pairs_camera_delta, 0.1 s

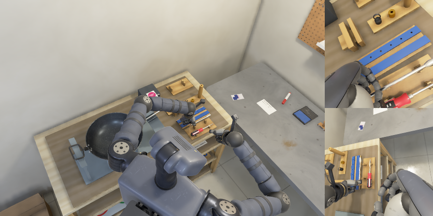R 259 122 1411, -71 -9 70, 69 13 71, 4, tips 17 33 106, 18 61 108, 6 43 74, -10 40 66, -21 39 60. L 195 112 1711, 39 77 50, 46 31 -83, 0, tips 18 -39 105, 19 -53 107, 7 -45 63, -10 -42 57, -22 -41 51. Base. Camera 1478, 2 -62 -78

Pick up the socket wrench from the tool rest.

R: position x=+0 y=+0 z=+0 grip=+1 thumb thumb_x=+0 thumb_y=+0 thumb_z=+0 index index_x=+0 index_y=+0 index_z=+0 middle middle_x=+0 middle_y=+0 middle_z=+0 little little_x=+0 little_y=+0 little_z=+0 | L: position x=+1 y=-24 z=-30 rotation rx=+0.0 ry=+0.1 rz=+0.0 grip=+1 thumb thumb_x=+5 thumb_y=-27 thumb_z=-22 index index_x=+7 index_y=+27 index_z=-24 middle middle_x=+0 middle_y=+0 middle_z=+0 ring ring_x=-1 ring_y=-1 ring_z=-1 little little_x=+1 little_y=+1 little_z=+1 | base forward=+0 left=+0 turn_left=+0.0
